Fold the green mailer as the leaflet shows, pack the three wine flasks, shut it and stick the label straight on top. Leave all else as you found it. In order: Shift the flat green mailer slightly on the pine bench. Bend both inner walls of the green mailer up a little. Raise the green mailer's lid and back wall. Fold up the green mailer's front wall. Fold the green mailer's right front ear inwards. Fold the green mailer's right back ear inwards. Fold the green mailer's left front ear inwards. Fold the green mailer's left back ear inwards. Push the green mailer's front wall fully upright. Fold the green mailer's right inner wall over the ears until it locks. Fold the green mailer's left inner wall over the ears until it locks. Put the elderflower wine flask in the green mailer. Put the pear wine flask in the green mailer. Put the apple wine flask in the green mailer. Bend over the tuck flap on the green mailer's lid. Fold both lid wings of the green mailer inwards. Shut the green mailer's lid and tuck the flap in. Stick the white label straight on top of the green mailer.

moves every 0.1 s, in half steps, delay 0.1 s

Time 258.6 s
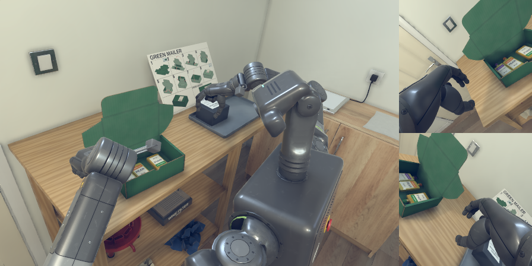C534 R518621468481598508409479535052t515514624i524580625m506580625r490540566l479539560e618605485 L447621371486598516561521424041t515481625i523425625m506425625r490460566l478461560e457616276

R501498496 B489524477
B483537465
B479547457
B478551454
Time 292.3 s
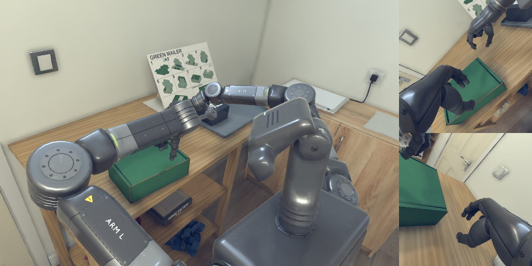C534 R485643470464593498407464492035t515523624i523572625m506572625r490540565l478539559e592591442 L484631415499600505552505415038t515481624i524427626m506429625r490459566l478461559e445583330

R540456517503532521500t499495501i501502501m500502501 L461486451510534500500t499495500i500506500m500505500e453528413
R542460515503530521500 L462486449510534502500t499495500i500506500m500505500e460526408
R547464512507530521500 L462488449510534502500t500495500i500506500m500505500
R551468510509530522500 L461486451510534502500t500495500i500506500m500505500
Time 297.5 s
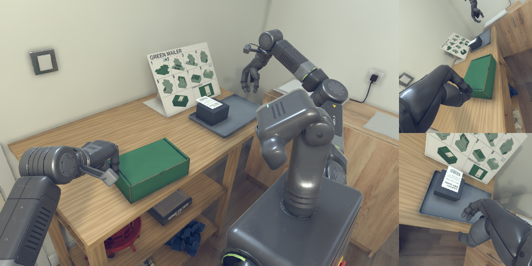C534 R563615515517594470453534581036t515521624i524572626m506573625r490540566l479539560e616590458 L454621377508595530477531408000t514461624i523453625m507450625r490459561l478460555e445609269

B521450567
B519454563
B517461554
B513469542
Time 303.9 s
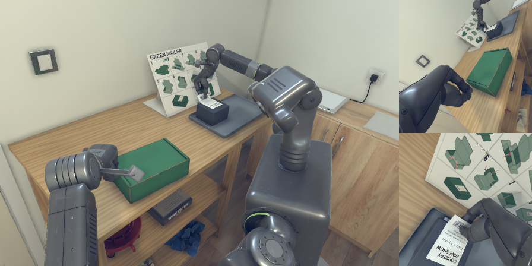C534 R517643542525594476433535565000t515536623i522546624m505548622r490540562l479539556e590601503 L453621375499595531505531405000t514461624i523453625m507450625r490459561l478460555e477609269

Rm500490494l500500498
Rr500501497l500500498
R500498502
R502488498
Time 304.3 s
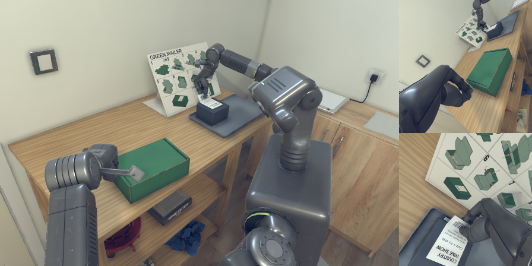C534 R517643542525594476433535566000t514535623i522545624m506546621r491540559l479540553e590601503 L453621375499595531505531405000t514461624i523453625m507450625r490459561l478460555e477609269

R507476495t505535482i496487493r499501499l500501499
R512462490
R517456484
R519454481t505533483r500501499l500501499
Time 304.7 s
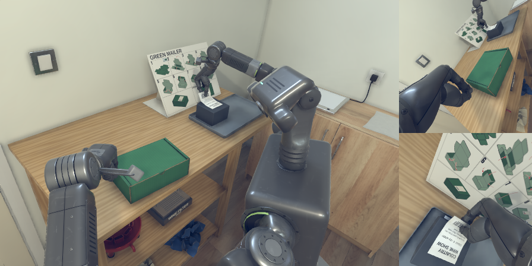C534 R518639541525594476433534566000t515537623i523546624m506547622r490541557l479540552e591601502 L453621375499595531505531405000t514461624i523453625m507450625r490459561l478460555e477609269

R520452479
R522450479e509486497
R522450479e511486496
R520448479e509486495
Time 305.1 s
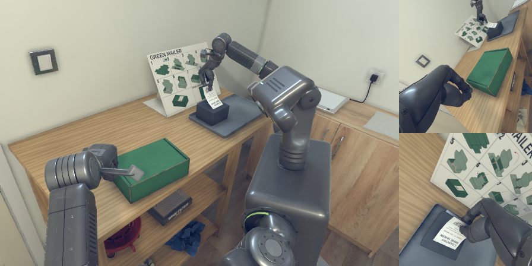C534 R522629538524594476433534566000t515537623i523546624m506547621r490542556l478541551e595599502 L453621375499595531505531405000t514461624i523453625m507450625r490459561l478460555e477609269

R517442481502500502500
R514438486507500507500
R510438489511500510500
R507460493507500507500
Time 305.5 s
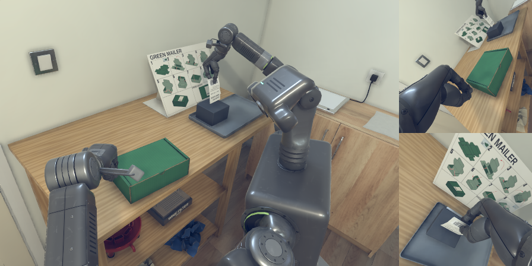C534 R526617534522595479432530567000t515537623i523546624m506547621r490542556l478541551e597597501 L453621375499595531505531405000t514461624i523453625m507450625r490459561l478460555e477609269

R503484496
hold
hold
hold
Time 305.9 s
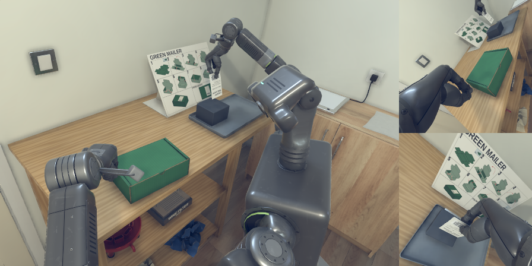C534 R526612534519597482431526567000t515537623i523546624m506547621r490542556l478541551e598596500 L453621375499595531505531405000t514461624i523453625m507450625r490459561l478460555e477609269

hold
hold
R485498467500474500500
R468500436500448498500
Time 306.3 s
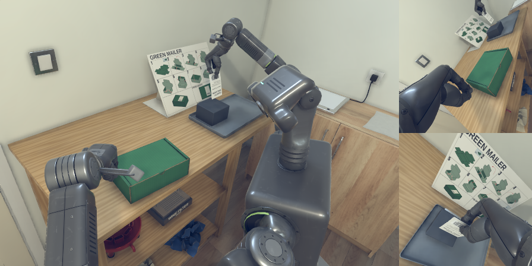C534 R526612534519596481431526567000t515537623i523546624m506547621r490542556l478541551e598596500 L453621375499595531505531405000t514461624i523453625m507450625r490459561l478460555e477609269

R460500425500440498500
R462498423500440498500e484484497
R463500425500440498500
R463498425498440500500
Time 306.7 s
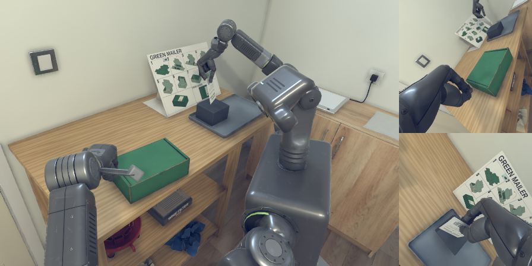C534 R519613519526596491410528534000t515537623i523546624m506547621r490542556l478541551e595595500 L453621375499595531505531405000t514461624i523453625m507450625r490459561l478460555e477609269

R463500425498438500500
R463500425498440500500
R466500424500440498500
R466500424500440498500e459480493
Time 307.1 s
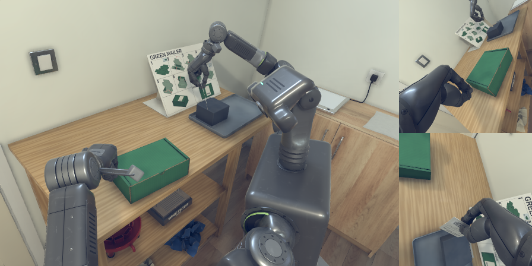C534 R510613504528596504405529490000t515537623i523546624m506547621r490542556l478541551e588592500 L453621375499595531505531405000t514461624i523453625m507450625r490459561l478460555e477609269

R465500426498440498500e457480491
R465500426498440500500e451480490
R465500426500440500500
R465500427500442500500
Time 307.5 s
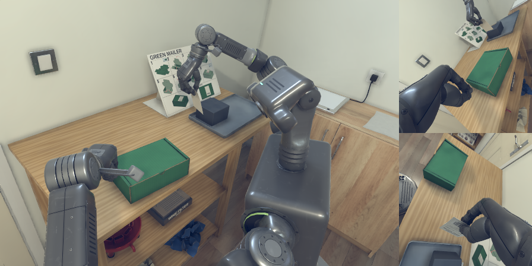C534 R502614488525595517420530448000t515537623i523546624m506547621r490542556l478541551e579588498 L453621375499595531505531405000t514461624i523453625m507450625r490459561l478460555e477609269

R465500427500442498500
R465500427500440498500
R467500428500440500500e437486476
R467502428500440500500e438486472
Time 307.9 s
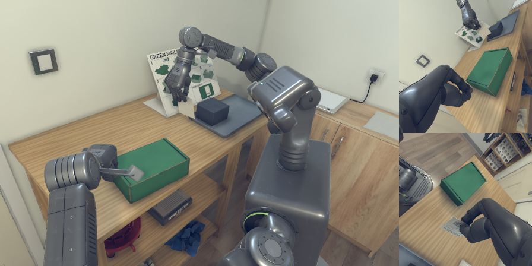C534 R493614473516595527451532419000t515537623i523546624m506547621r490542556l478541551e565586495 L453621375499595531505531405000t514461624i523453625m507450625r490459561l478460555e477609269

R467500428502440500500t504533483i496488493m499490493r500501500
R470500432502446498500
R482500459500466500500
R496500487i496489494m500490494
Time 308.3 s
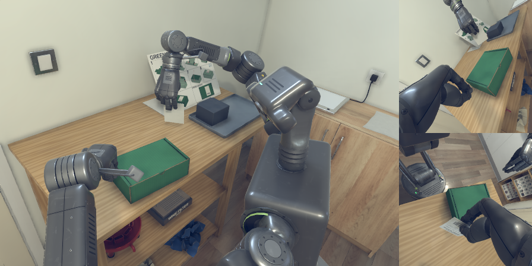C534 R485614458503594533491533406000t515537623i523546624m505547621r490543556l478541551e551583488 L453621375499595531505531405000t514461624i523453625m507450625r490459561l478460555e477609269

hold
R506498503500500500500
Ri497485492
hold
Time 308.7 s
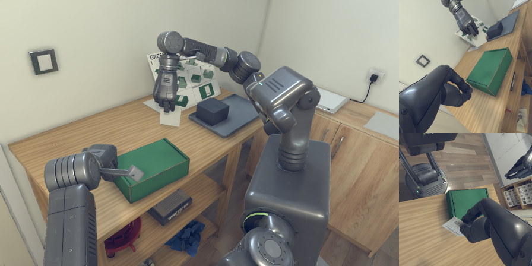C534 R484615456501595532496532405000t514538623i521547624m505547621r490543556l478541551e550583488 L453621375499595531505531405000t514461624i523453625m507450625r490459561l478460555e477609268

R496498489500490500500
R488498472500476500500
R482498459502466500500i496486493e460492471
R479500456502462500500e460494469
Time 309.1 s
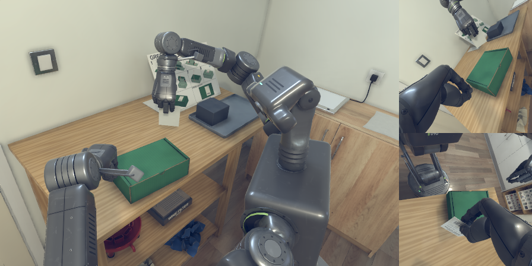C534 R483615453499595532504533406000t514537623i522547624m505547621r490543556l478541551e547583486 L453621375499595531505531405000t514461624i523453625m507450625r490459561l478460555e477609268

R481498456500462500500e459494467
R481500456500462500500
R480500458502462500500t503532483i496488494
R480500458502462500500
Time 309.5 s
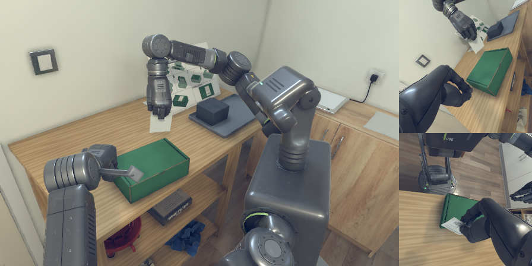C534 R477615443490594532531533411000t515537623i523546624m505547621r490543556l478541551e538582479 L453621375499595531505531405000t514461624i523453625m507450625r490459561l478460555e477609268

R480500458500464502500i496487493
R482506459500464502500i496485492
R485518467498470500500
R491532480496480497500i496487493e478512484
